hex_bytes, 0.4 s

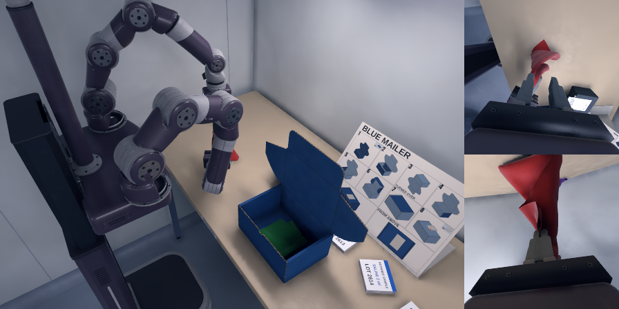R -66 812 997, 8 6 100, -100 0 8, 2. L -70 716 1039, 0 100 -1, 96 1 28, 32. Base. Camera 951, -2 66 75, 100 3 0

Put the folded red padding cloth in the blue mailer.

78E7DB7AE8359097E1FFFAA57EB772805800480A80800800800
